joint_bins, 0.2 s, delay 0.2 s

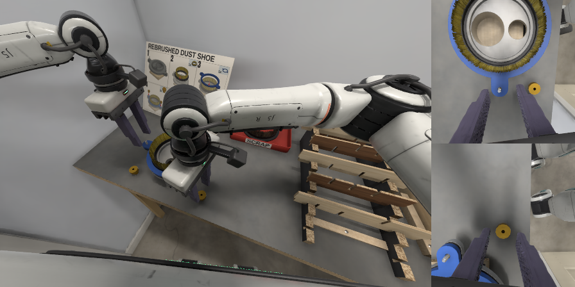R joints 91 2 -87 106 -89 92 -141, 308 63 63, 0 0 -100, -91 42 0, 42. L joints 107 56 -98 107 -79 93 -45, 439 265 121, 0 0 -100, -99 11 0, 44. Torso joints 340. Base. Head 5 49. Camera 148 6 446, 65 6 -76, 9 -100 0

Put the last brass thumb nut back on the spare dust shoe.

128 128 128 128 128 128 128 85 134 146 120 145 128 126 204 87 129 128 128 128 128 128
